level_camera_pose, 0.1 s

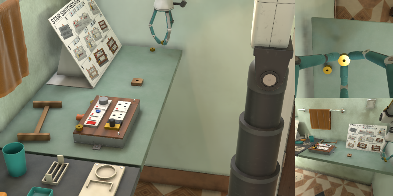R 64 712 1758, 0 100 0, -61 0 -79, 18, tips 0 -15 199, 14 8 199, -12 8 199. Base. Camera 779, 0 49 87, 100 1 0
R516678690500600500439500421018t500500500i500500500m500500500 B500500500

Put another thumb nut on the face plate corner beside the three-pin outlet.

R513672678500600500464500407003t500510497i486493495m514491494
